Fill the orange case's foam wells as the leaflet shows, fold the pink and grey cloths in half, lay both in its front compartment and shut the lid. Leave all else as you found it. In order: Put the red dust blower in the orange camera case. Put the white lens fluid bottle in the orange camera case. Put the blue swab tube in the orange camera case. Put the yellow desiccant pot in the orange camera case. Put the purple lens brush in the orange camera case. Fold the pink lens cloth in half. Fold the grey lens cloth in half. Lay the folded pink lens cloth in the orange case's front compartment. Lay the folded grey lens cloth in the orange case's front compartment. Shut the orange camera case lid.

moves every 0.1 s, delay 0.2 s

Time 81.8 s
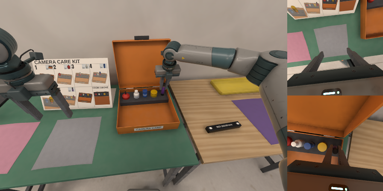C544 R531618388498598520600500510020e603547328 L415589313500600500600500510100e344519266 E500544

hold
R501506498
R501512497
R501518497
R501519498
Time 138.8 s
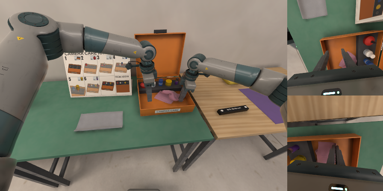C544 R559632376492600501489500401003e624561314 L507615365508600501490500599053e426524333 E500544

hold
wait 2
L500499500500499500500
R499498499500498503500 L504500502500495500500
R500498498500497507500 L510501506500490501497
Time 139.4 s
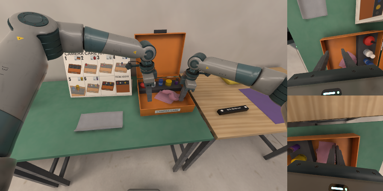C544 R559632376492600501489500401003e624561314 L507615365508600501489500599053e426524333 E500544

R501498498500495510500 L516502510500485501500
R501499497500494512500 L520503512500481502500
R500498497500494513500 L522503514499479502500
R500497497501494513500 L523503515499477502495
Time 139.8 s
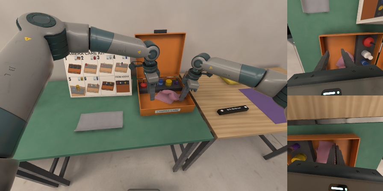C544 R559632375482598500495499400003e628563311 L512616368506600501474501597050e433525333 E500544

R500497497500494512500 L523503515499477501500
R500497497500494512500 L523503514500477501500
R500497497500494513500 L523503514500478502500
R500497497500494513500 L523503514500478502496
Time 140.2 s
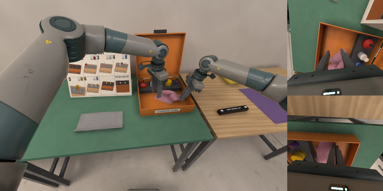C544 R559631375467594498502499400003e632566307 L520617374504600501448501586045e445527334 E500544

R501497497500495511500 L523503514500478502500
R501497497500496509500 L522503514500478502500
R499498498501497506500 L518502511500482501500
L513502508500486501500
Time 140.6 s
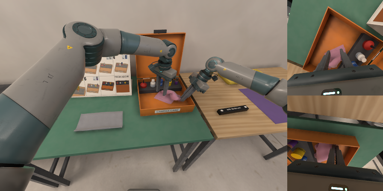C544 R560630374455589496509500400003e634569304 L529619379501600500427501569041e458531333 E500544

L507500504
R499498499500500500500
hold
L499499499
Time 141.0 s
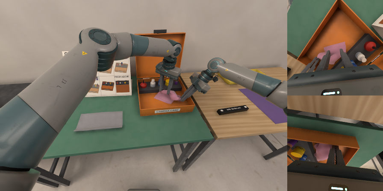C544 R560630374452588496510500401003e635569303 L533619381500600500419500559041e465533332 E500544

hold
R500498499 L500500498500500500503
R501494500499500503500 L505501493
R503489502499500507500 L511503487500500500506
R505485504499500511500 L517504481
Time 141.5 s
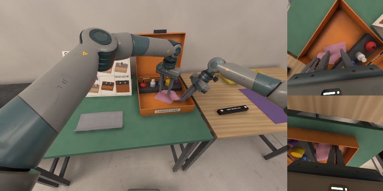C544 R560630374452587495510500401003e635569303 L533620381500600500419500559044e465533332 E500544

R506483505499500512500 L520505478500500500503
R506483505499500511500 L519505479
R504485504499500510500 L515504483
R502489502 L508502489
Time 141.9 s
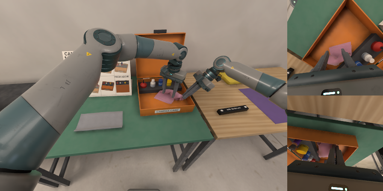C544 R562625376440580494510500401003e636571301 L540622375500600500419500559054e469533331 E500544

R500494501500500503500 L503500494
hold
hold
hold
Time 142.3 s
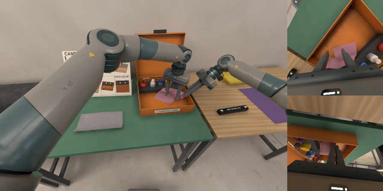C544 R563622377436576494510500401003e636571301 L542622372500600500419500559054e470533331 E500544

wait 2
L501509501
L502520503
L503529503
L502531503
L501527502
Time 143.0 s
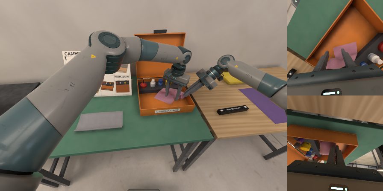C544 R563622377436577494510500401003e636571301 L543627373500600499419500559054e472538331 E500544

L501522500
L501512498
L503505496
L504501495
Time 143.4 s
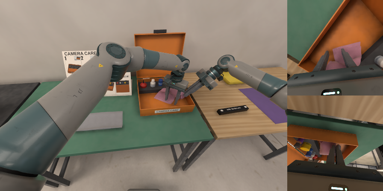C544 R563622377436577494510500401003e636571301 L544636374500600499419500559054e474544331 E500544

L505501494500500499489
L502501496
L499501499500500499480
L495501501
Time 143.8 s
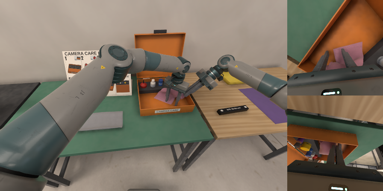C544 R563622377436577494510500401003e636571301 L545636373499600500419499559043e475544331 E500544

L494501502500500499489
L493501503
L493501503500500500489
L492501504
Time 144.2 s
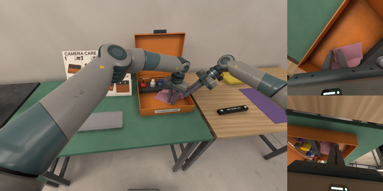C544 R563622377436577494510500401003e636571301 L544636374500600500419500559021e474544331 E500544

L492501504500500500494
L491501504500500500494
L491501504
L493501503
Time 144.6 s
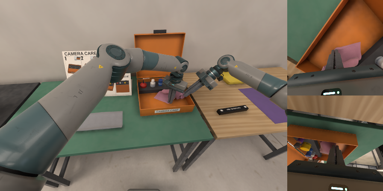C544 R563622377436577494510500401003e636571301 L542636375500600500419500559003e472544332 E500544

hold
L496496499
L496491498e500494499
L496488497e500491499
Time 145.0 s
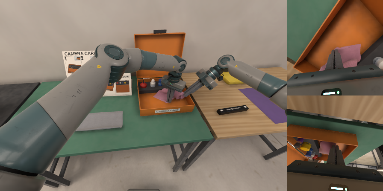C544 R563622377436577494510500401003e636571301 L541636376500600500419500559003e471544332 E500544

L497487497
L498491497
hold
hold
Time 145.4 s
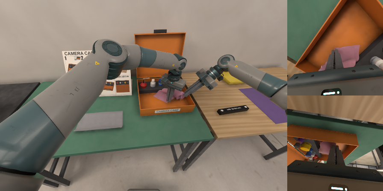C544 R563622377436577494510500401003e636571301 L540633375500600500419500559003e471540332 E500544

hold
L499499498
hold
L498498498
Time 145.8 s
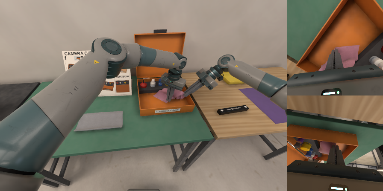C544 R563622377436577494510500401003e636571301 L540632375500600500419500559003e471540332 E500544

R499499498500500499500 L493498497500504500500
R498499498500500498500 L487498496500508500500
R498498499500500497500 L481498494500512499500
R497498499501500497500 L479498493500514499500
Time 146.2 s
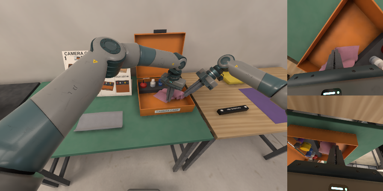C544 R563622376437577494510500401003e636571301 L538632375500600500422500562003e468539332 E500544

R497497499501500497500 L477498492500514500500
R497498498501500496500 L478498493500515500500
R498498499500500495500 L477497493500515500500
R497498500501500493500 L476495494500516500500
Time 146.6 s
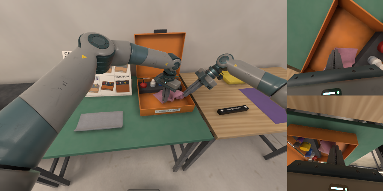C544 R562622376440580494510500400003e636570302 L531632373500600501433500575003e460536334 E500544

R495496500501500491500e493488510 L475492496500516499500
R493496501502500488500 L475490498500516499500
R493495501501500486500 L475487499500516498500
R492495501501500485500 L475486500500517498500
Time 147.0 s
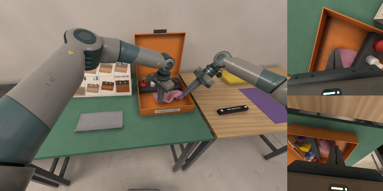C544 R561621377448585495510500400003e634566304 L523630371501600501449500586003e450533335 E500544

R493495501502500485500 L475486501501517498500
R493495502502500484500 L475486501501516498500
R493492503502500484500 L475483502501516498500
R492488507502500484500 L475479506500516498500
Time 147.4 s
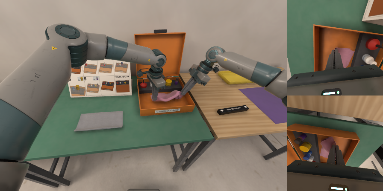C544 R559620378464593497510500400003e630561309 L515625372504600501468500595003e439531335 E500544

R492481515502499485500 L477472515500514498500
R493472525501500487500 L481465525500511498500
R493465531501500489500 L487459532500507498500
R495464533501500491500 L489458534500504499500e508490498
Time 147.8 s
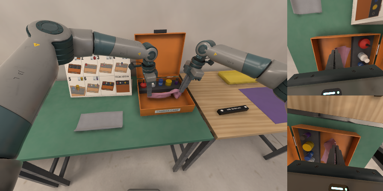C544 R557615383481598498510500401003e621554317 L507617377507600501485500599003e431528334 E500544

R496468529501500493500 L492463530500503499500e512492499
R497474523501500494500 L493470524e513495500
R498483514 L495482514
L498491506
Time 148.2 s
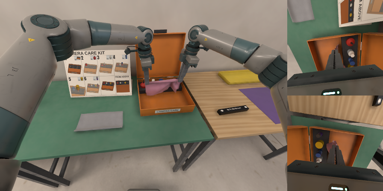C544 R555604393490600498510499401003e609546324 L504604388508600500489501599003e433525333 E500544

hold
hold
hold
hold
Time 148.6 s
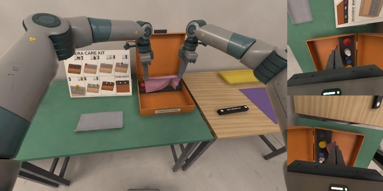C544 R555602395492600499510500401003e607545325 L504602390508600500489501599003e434525333 E500544

hold
hold
R500510497 L498509497
R500521496500501500500 L498519496
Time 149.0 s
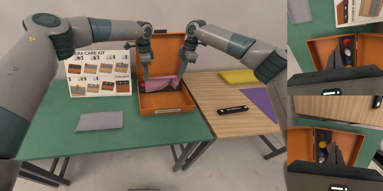C544 R555602395492600499510500401003e607545325 L504602390508600500489500599003e434525333 E500544

R501528494500504500500 L498526493
R501526492500508500500 L499525492
R502524487500511500500 L499524487
R501522483501512500500 L500523482
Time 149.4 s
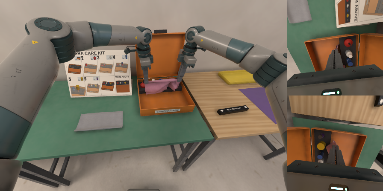C544 R555610394492600499506500400003e609549324 L504610388508600500489500599003e433528334 E500544

R502522478501511499500 L501523478
R502523476500510499500 L501524475
R502524474500509500500 L501525474
R502524474500508500500 L501525473
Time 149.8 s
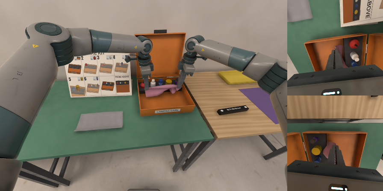C544 R556618387492600501493500400003e615554321 L505618382508600501489500599003e430531335 E500544

R503524474500508500500 L501525473
R502523474500508500500 L502525472
R503523473499508500500e514510489 L502524472
R502521473499507500500 L501522472
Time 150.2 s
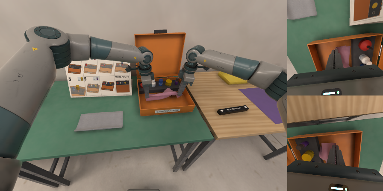C544 R557627379492600502483501401003e622558316 L506627373508600501489500599003e428533335 E500544

R502517475500506500500 L501518474e499503500
R502512479500505500500 L501513477
R501506486 L500507484
hold
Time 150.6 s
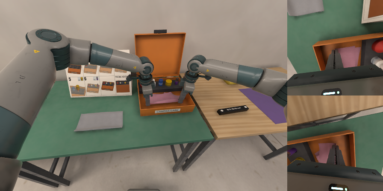C544 R558634370492600502476500403003e627561312 L506634364508600501489500599003e427534335 E500544

hold
hold
R500498499
R500498499500500499513 L499499498500501500513
R500498498 L499499497
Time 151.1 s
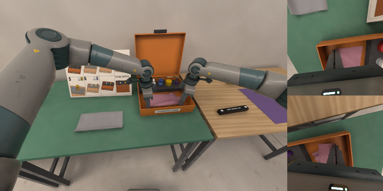C544 R558635369492600502475500403003e627561312 L507635363508600501489500599003e427534335 E500544

R499498496500500500523 L499499496500500500512
R499498495 L500499495
R500497495 L500497495
R500487497500497500500 L500487497
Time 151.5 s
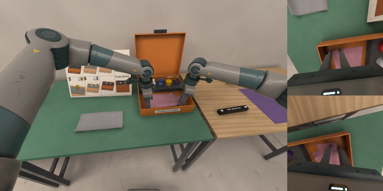C544 R558634368492600502475500403028e628561311 L506635362508600501490500599028e427534335 E500544

R499476501500494500494 L499476500501500500494
R497472512500488500500 L498472510
R496476523500483500495 L498476519500500500490
R495484532500480499500 L497485527
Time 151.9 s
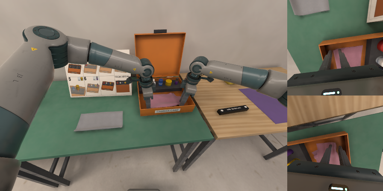C544 R558630368492600502479500402022e628558312 L506630362508600501489500599022e426530334 E500544

R495489536500480499497 L498490530500500500497
R496493531500484500500 L497494525
R497495522501488500500 L498495518
R498497512501493500500 L498497509
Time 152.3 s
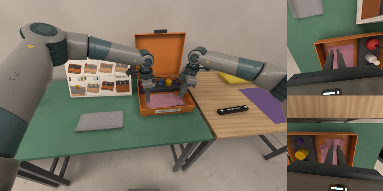C544 R557624379492600499502499400014e620556318 L506625371508600501489500599014e428531334 E500544

hold
hold
hold
R497503508501500498496 L500504505500500499496
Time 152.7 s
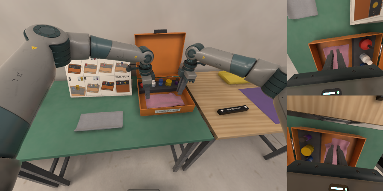C544 R557624384492600499511500401014e617556319 L506624375508600501489500599014e429531335 E500544

R495508516501500496494 L500509510500500499494
R493513524501500494500 L501514514
R492516526501500494500 L501517515500500499500
R494519521501500495500 L501519511
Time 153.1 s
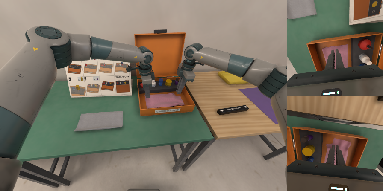C544 R556626388494600499511500401005e612557323 L506626377509600501489500599006e430534335 E500544

R496521513 L500520507501500499500
R498520506 L500519503
R499517502 L500516500
R504511500 L500510499
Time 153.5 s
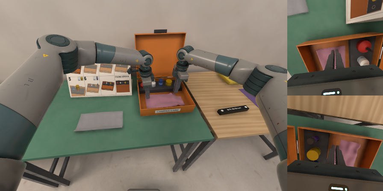C544 R554633394499600499511499401005e605560326 L507633381509600501489500599006e432540336 E500544

R509505499 L499505499
R513501499 L499502499500500500497
R514501499500500499497
R514501499 L499502499500500500507
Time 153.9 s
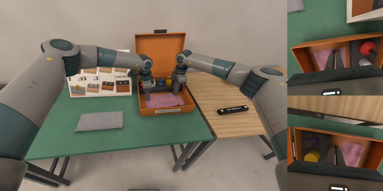C544 R556636395499600500511500401005e606561326 L507636381510600501489500599006e432542336 E500544

R514501499
R515501499500501500507
R514499499
R510492499
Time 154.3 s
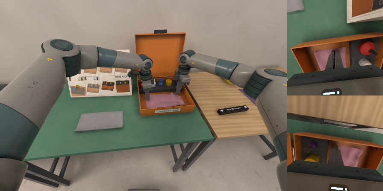C544 R560636395500600500511500401000e609561324 L507636381510600501489500599004e432542337 E500544

R504484499500500499500
R498477494
R494477487
R492482480e509489495
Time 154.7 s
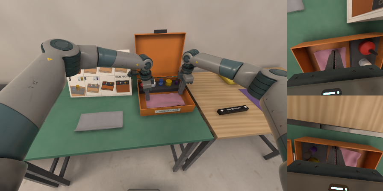C544 R563634395500600500510500401004e610559323 L507636381509600501489500599004e432542336 E500544

R491487477
R490492477
R491494479
R494496486
